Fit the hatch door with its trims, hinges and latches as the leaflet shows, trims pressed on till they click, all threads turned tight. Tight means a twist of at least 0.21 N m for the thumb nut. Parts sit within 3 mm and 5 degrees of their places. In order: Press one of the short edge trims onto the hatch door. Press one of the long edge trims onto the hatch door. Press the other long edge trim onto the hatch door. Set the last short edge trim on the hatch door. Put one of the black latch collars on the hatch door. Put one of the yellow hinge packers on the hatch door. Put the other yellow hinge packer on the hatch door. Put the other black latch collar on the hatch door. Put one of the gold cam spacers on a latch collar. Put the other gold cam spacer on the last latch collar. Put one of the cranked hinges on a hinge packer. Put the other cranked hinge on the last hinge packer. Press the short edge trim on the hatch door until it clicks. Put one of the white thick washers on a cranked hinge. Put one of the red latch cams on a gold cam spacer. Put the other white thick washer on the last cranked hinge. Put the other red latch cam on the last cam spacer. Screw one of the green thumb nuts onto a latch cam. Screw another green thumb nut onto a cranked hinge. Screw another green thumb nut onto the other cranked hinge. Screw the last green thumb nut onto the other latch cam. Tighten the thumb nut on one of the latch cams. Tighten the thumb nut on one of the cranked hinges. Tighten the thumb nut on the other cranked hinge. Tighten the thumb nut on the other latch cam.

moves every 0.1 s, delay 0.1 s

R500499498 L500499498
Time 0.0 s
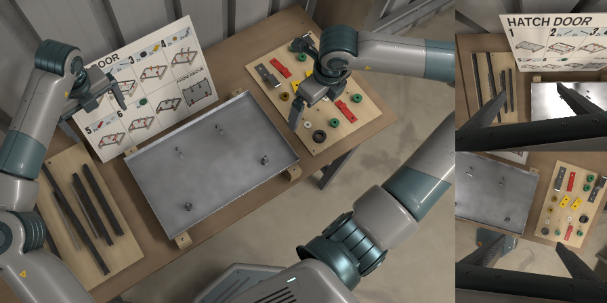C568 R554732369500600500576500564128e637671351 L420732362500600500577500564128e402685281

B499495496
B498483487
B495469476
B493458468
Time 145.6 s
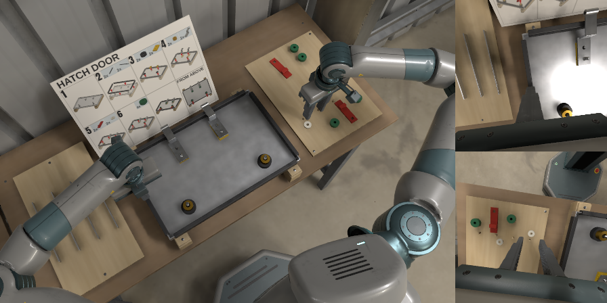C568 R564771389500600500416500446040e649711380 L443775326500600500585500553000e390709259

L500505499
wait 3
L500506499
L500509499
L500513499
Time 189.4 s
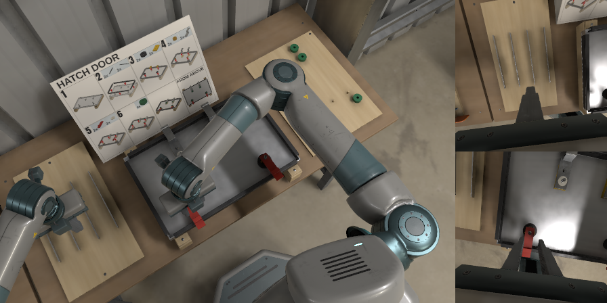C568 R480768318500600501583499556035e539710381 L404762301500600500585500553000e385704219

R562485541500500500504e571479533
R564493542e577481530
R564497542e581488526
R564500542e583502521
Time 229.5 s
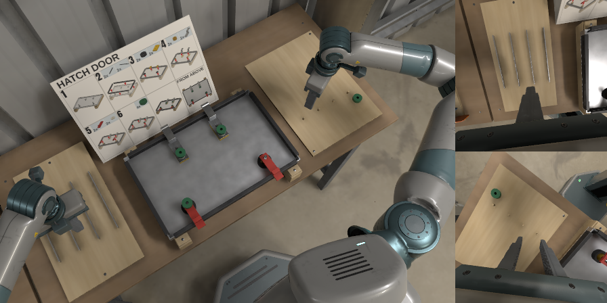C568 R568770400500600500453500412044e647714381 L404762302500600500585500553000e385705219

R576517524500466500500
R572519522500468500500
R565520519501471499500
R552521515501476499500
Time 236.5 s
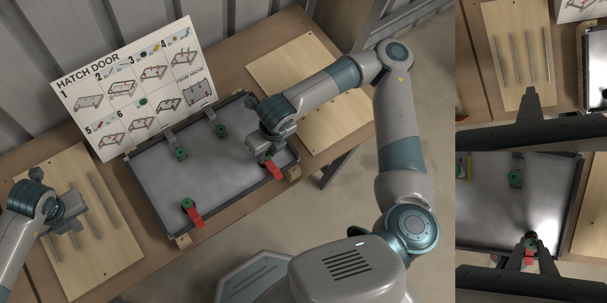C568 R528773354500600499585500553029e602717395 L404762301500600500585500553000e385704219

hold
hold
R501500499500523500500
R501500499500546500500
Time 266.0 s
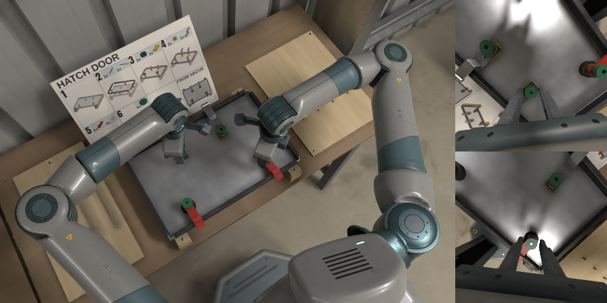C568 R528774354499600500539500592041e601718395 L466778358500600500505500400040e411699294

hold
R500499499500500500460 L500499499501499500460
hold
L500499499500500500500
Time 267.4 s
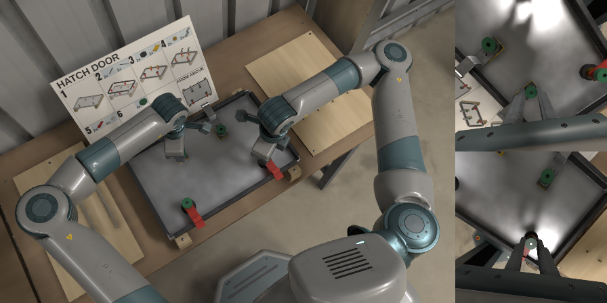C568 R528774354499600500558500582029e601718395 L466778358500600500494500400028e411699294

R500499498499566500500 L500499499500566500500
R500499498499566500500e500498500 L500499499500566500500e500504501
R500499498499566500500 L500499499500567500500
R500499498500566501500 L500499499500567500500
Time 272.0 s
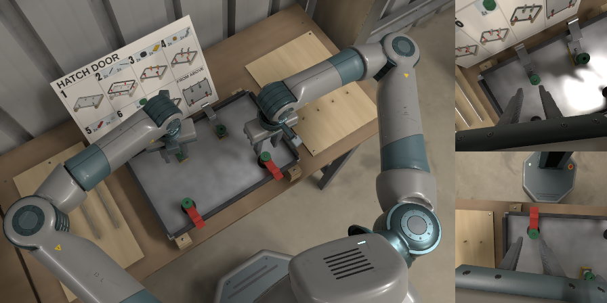C568 R527765360499600500421499439043e603711395 L463768351500600501590500544043e406698287

R493499514501437500500e497503500 L496495477500437500500
R491499513500437500500 L497496478500438499500e492491485
R490499512500437500500 L498497479500438499500
R489499512500437500500 L498496480500438500500
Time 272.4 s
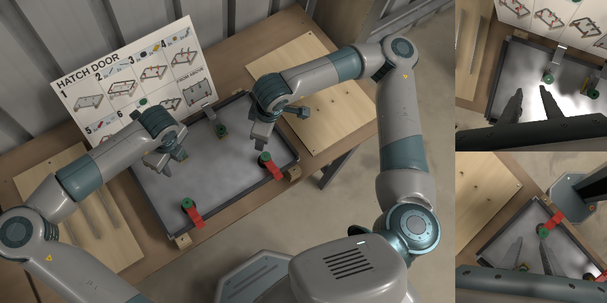C568 R524765365500600500484500401043e602712395 L462767343500600501535500594043e402695282

R489500511501437500500 L500497480500438500500
R488501511501437500503 L501497480500437500500
R486501510501437500500 L502497481500437499500e495492489
R485501509500437500500 L503497482500437499503e496491490
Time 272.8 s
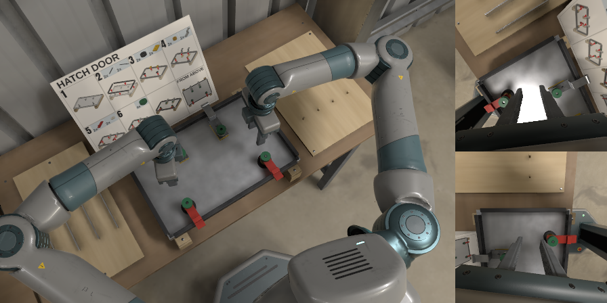C568 R520765370500600500557500418046e598715395 L462766337499600500462499592043e401692278

R484501508500437500500e486501500 L503497483500438499500e497491491
R483502508500437500500e488490500 L504498483500438500500e498491493
R482502507501436500500e486487500 L506498483500438500500e499492495
R481502507501436500500e484492500 L507498484500437500500e500491496
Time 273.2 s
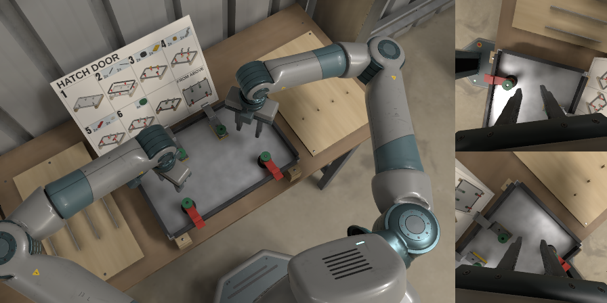C568 R515766372500600500595500470046e595714395 L463766332500600500413500550046e400690275

R480502506500437501500e482499500 L508498485500437500500e501490497
R479503505500437500500 L508499486500438500500e501491498
R477503505500437500500 L509499487500438500500e502490499
R476504504500438500500 L510500487500438499500e503490500
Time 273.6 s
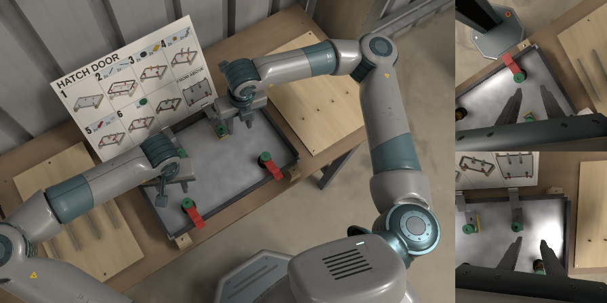C568 R507767375500600500585500553046e587712395 L465765326499600500405500468046e400685274

R477504502500441500500 L511501487500437499500
R479505501500446501500 L513500488500438500500
R482506501501455501500 L513501489500442500500
R486507501501465501500 L513502491500447500500e506493506
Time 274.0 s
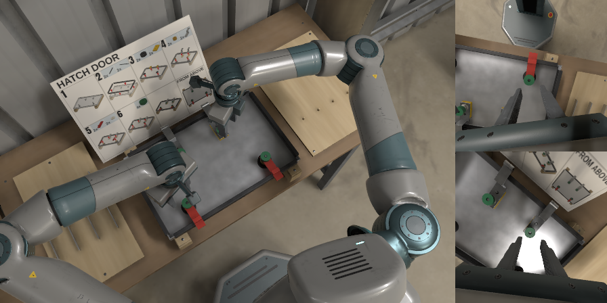C568 R499769376500600499532500595046e580713394 L469766322500600500452500412046e402681274

R491505500501478500500 L510504493500456500500e505494505
L508505494500465500500e504496505
R499500499 L506504496500479500500e501499503
L503502497500490500500e501501502
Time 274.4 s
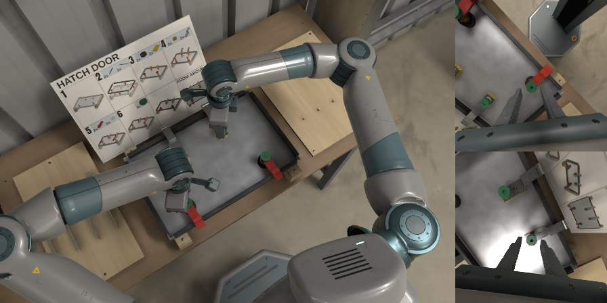C568 R496771377500600500507500600046e578714394 L472767320500600500498500400046e403679276

hold
hold
hold
R501506500 L501506500
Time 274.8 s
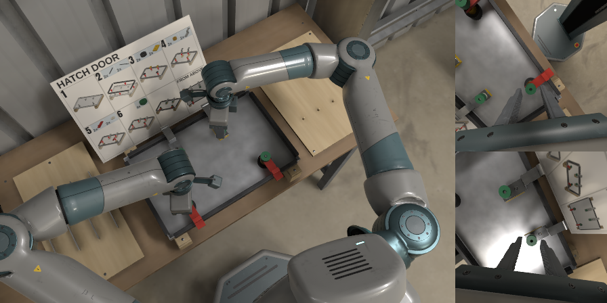C568 R496771377500600500507500600046e578714394 L473768320500600500507500400046e403679276

R501512500499500501500 L501512500500500499500
R501515500 L501515500
R500513500 L501512499
L500507499
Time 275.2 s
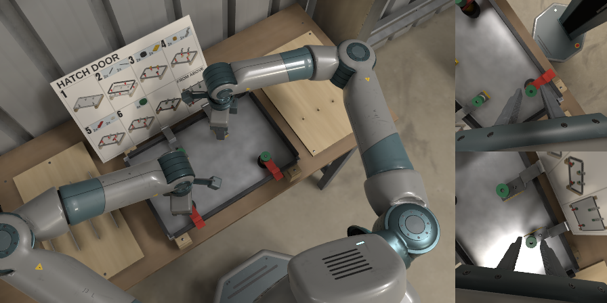C568 R496776377500600499507501600046e579717394 L473772320501600500507500400046e403682277

hold
hold
R501499498501500500460 L501499499500500500460
R501499499500500500460 L501499499500500500460
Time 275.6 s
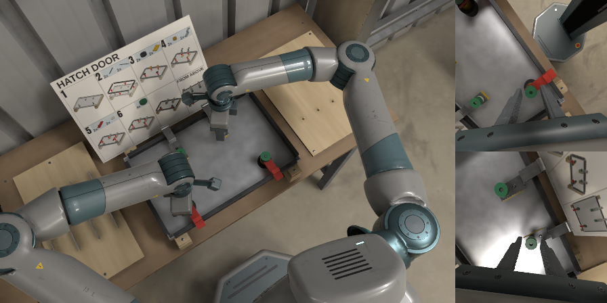C568 R496777377500600500507500600034e579718394 L473773320501600500507500400044e403683277

R501499499500500500466 L501499500500500500460
L501499499500500500490
R501499499500504500500 L501499499500504500490
R501499499500523500500 L501499499500522500490
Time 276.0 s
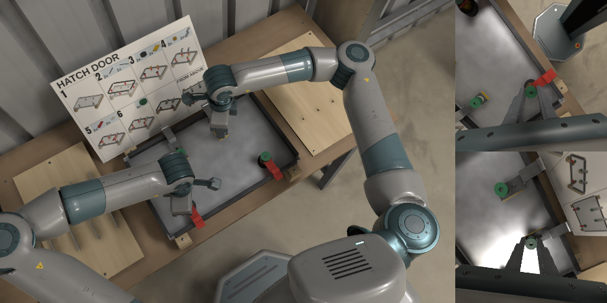C568 R496777377500600500508500600029e579718394 L473773320501600500506500400029e403683277

R500499499500544500500 L501499499500544500500e499505501
R500499499500559500500 L501499499500559500500
R500499499500565500500 L501499499501565500500
R501499499500566500500 L501499499501567500500e498508500
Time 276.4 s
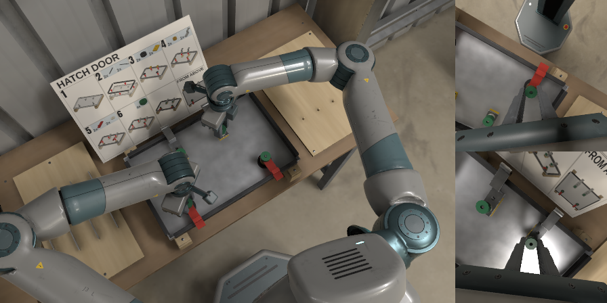C568 R496777377500600500563500577029e579718394 L473773320500600500448500415029e402685277

R501499499500567500500 L501499499501568500500
R501499499500567500500 L501499499501567500500
R501499499499567500500 L501499499501567500500e498508500
R500499499499567500500 L501499499500567500500
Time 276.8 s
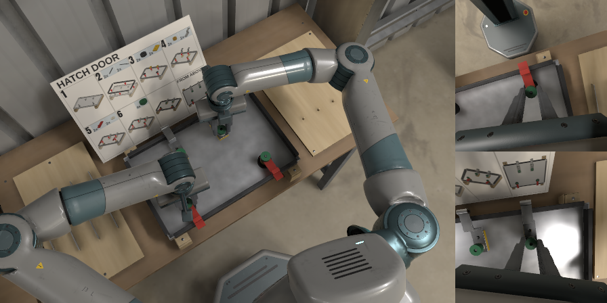C568 R496777377500600500600500508029e579719394 L473773320500600500402500479029e402687278

R500499499499567500500 L500499499500568500500
R500499499500567500500 L500499499500567500500e497508499
R500499499500567500500 L500499499500567500500
R500499499500567500500e500501500 L500499499500567500500
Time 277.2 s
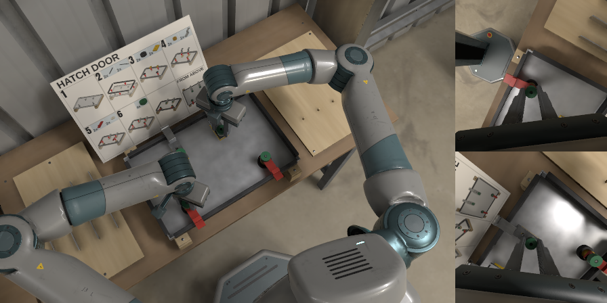C568 R496777377500600500581500442029e578720394 L473773320500600500412500547029e401689278

R500499499500567500500 L500499499500568500500
R501499499500567500500 L500499499500567500500e497507499
R500499499499568500500 L500499499500567500500
R500499499499568500500 L500499499500567500500e498505499
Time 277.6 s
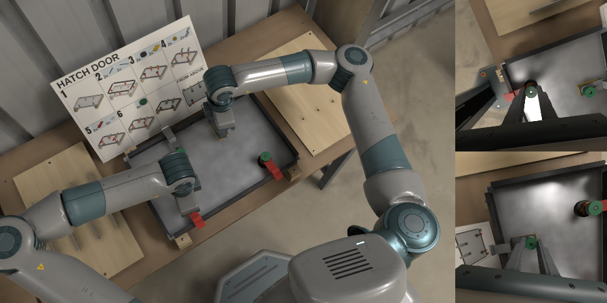C568 R496777377500600500514500401029e578721394 L473773320500600500474500596029e401692278

R500499499499567500500 L500498499500568500500
R500499499499567500500 L500498499500568500500e498505499
R500499499500567500500 L500498499500567500500
R500499499500567500500 L500498499500567500500e498505499
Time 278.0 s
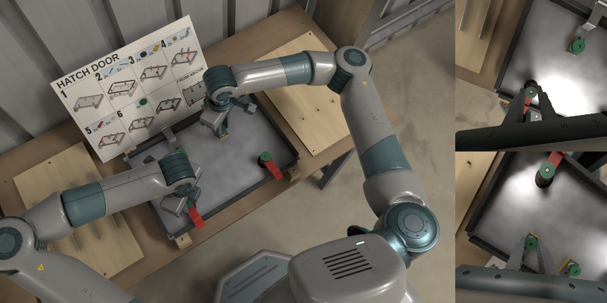C568 R496777377500600500430500428029e578723394 L473773320500600500560500580029e400694278

R500499499500567500500 L500498499500567500500
R500498499500567500500 L500498499500567500500
R500498499500567500500e501491501 L500498500500567500500e498505499
R500498499500567500500e503486502 L500498500500567500500
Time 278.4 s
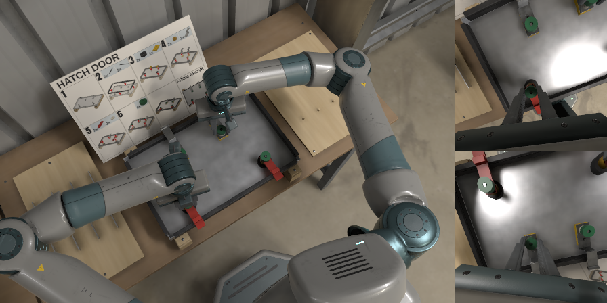C568 R496777377500600500400500490029e578724393 L473773320500600500598500522029e400696278

R500498499500567500500 L500498500500568500500
R500498499500567500500 L500498500500568500500
R500498499500564500500 L500498500500564500500e498505499
R500498499500545500500 L500498499500545500500
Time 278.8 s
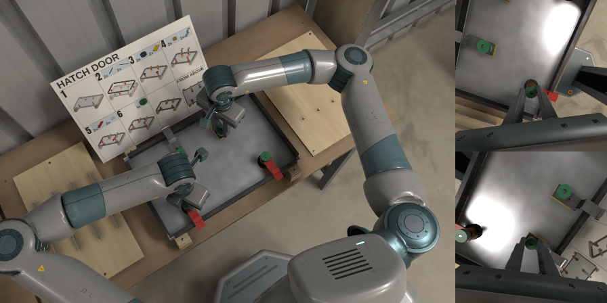C568 R496777377500600500424500565029e578721394 L473773320500600500583500444029e400698278

hold
hold
R500498499500502500500
hold
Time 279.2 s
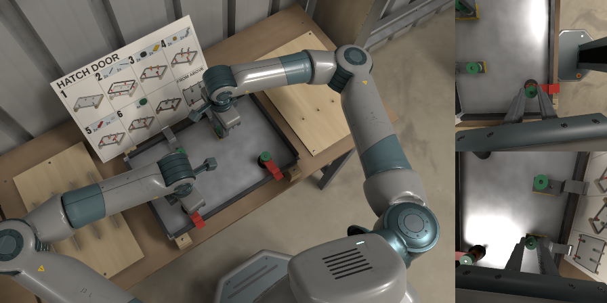C568 R496777377500600500446500584029e578721394 L473773320500600500563500422029e400698278

hold
R501498499500500500512 L501498499500500500512
hold
hold
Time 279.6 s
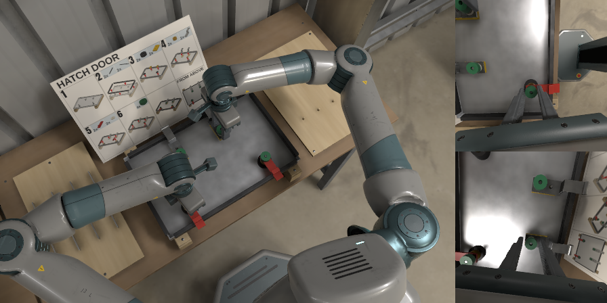C568 R496777377500600500447500585041e578721394 L473773320500600500563500422041e400698278

hold
R501500499500496500500 L500499500500496500500
R500500499500477500500 L500499500500477500500
R500499499500455501500 L500499499500455500500e501498500
R500499499500439501500 L501500499500440500500
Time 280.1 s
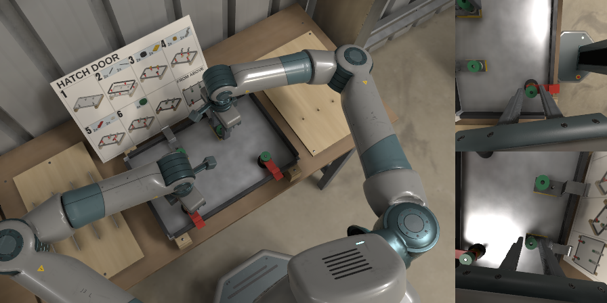C568 R496777377500600500435500576041e578721394 L473773320500600500574500433041e400698278

R501499499500433500500 L501500499500434500500e502495501
R501499499501432500500 L501499499500432500500
R501499499501431500500 L501499499500432500500
R500499499500431501500 L501499499500432499500e501495499
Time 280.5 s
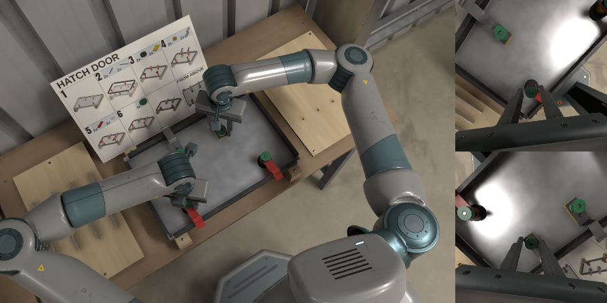C568 R496777377500600500400500507041e578720394 L473773320500600500600500505041e400696278

R500499499500431500500 L501499499500432499500
R500499499500432500500 L500499499500431500500
R501499499500432500500 L500499499500431500500
R501499499500431501500 L501500499500432500500e500496500
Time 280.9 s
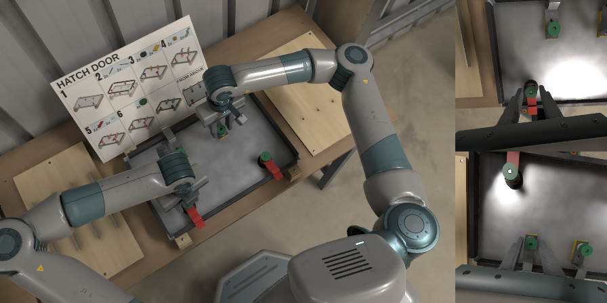C568 R496777377500600500427500431041e578719394 L473773320500600500565500576041e400694277

R501499499500431501500 L501500499500432500500
R501499499500431501500 L501499499500432500500e501493500
R501499499500432500500 L501499499500431500500
R500499499501432500500 L501499499500431500500
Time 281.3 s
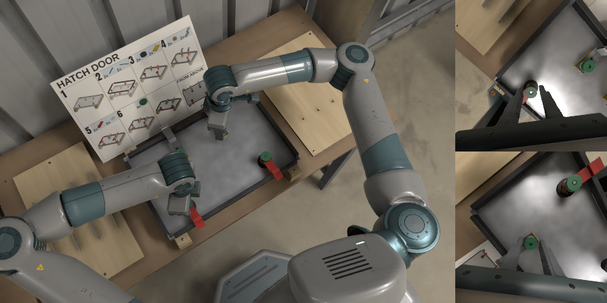C568 R496777377499600500491500400041e579719394 L473773320500600500498500600041e400693278

R500499499501431500500 L501499499500432500500e501494500
R500499499500431500500 L501499499500432500500
R501499499500431500500 L501499499500432500500
R501499500500431500500 L501500499500432500500e500495499
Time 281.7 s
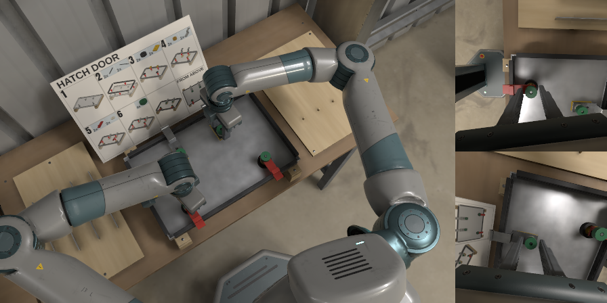C568 R496777377500600500567500426041e579718394 L473773320500600500425500567041e401690278

R501499500500431500500 L500499499500432500500
R500499499500432500500 L500499500500431500500e501493499
R500499499500432501500 L500499499500431500500
R500499499500431501500e499497500 L501500499500431500500
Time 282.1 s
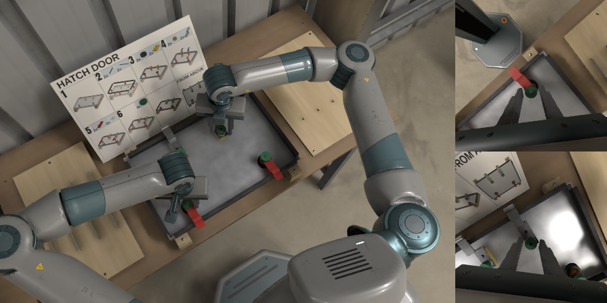C568 R496777377500600500600500499041e579717394 L473773320500600500400500491041e401688277

R501499499500431500500 L501499499500432500500e502493500
R501499499501431500500 L501499500500432500500
R501499499501432500500 L500499499500432500500
R501500499500431500500 L500500499499432500500e503493501
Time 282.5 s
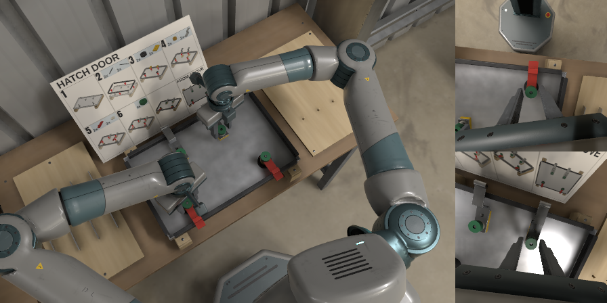C568 R496777377500600500560500580041e579716394 L473773320501600500448500415041e402685277

R501499499500435500500 L500499499499435500500
R501499499500454500500 L501499500500454500500
L501499499
hold
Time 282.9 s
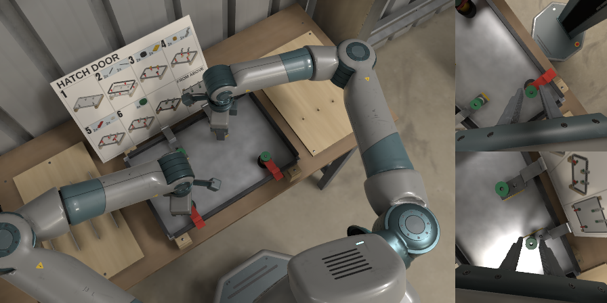C568 R496777377500600499496501600041e579716394 L473773320501600500513500401041e403683277

R500499499500498500460 L501499499500498500460
hold
hold
hold
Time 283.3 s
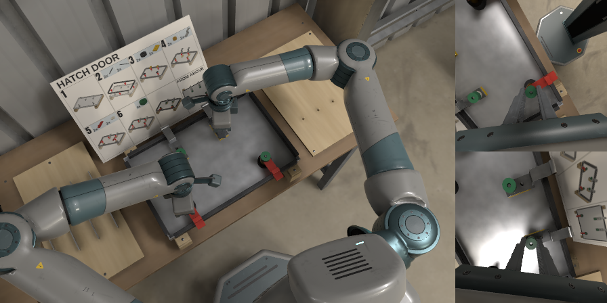C568 R496777377500600500493500600027e579716394 L473773320501600500517500401027e403683277

R500499499500504500500 L501499499500504500500
R500499499500523500500 L501499499500524500500
R500499499500545500500 L501499499500546500500
R500499499500561500500 L501499499500561500500e498507501
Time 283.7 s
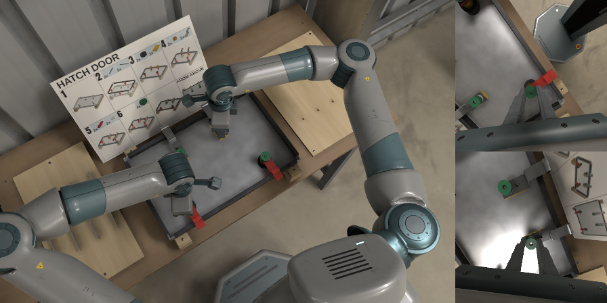C568 R496777377500600500507500600027e579716394 L473773320501600500502500400027e403683277

R500499499500567500500 L501499499500567500500
R500499499500569500500 L501499499500568500500
R500499499500569500500e499500500 L501499499501569500500e498508500
R500499499500569500500 L501499499501569500500
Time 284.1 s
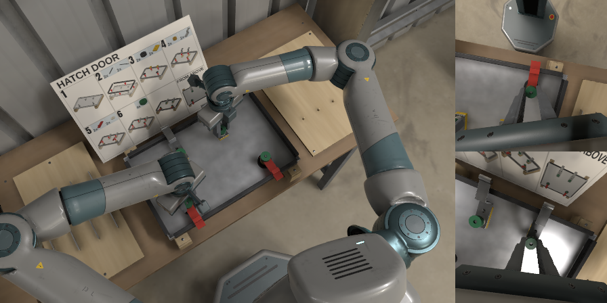C568 R496777377500600500576500565027e579717394 L473773320500600500430500429027e402686277

R500499499500569500500 L500499499501569500500
R500499499500569500500 L500499499501569500500e499508500
R500499499500569501500 L500499499501569500500
R500499499500569501500 L500499499501569500500
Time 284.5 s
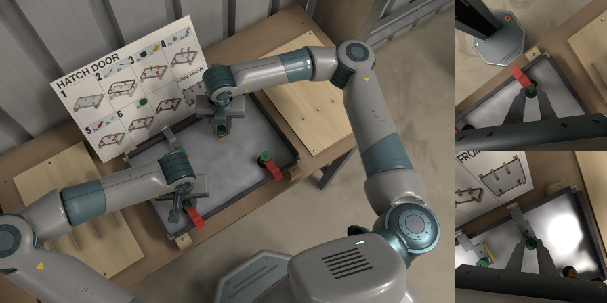C568 R496777377500600500597500477027e578717394 L473773320500600499401500514027e401689278

R501499499500569500500 L500499499501569500500e498507499
R501499499500569500500 L500499499501569500500
R501499499500569500500 L500499499501568500500
R500499499500569500500 L500499499500568500500e498507500
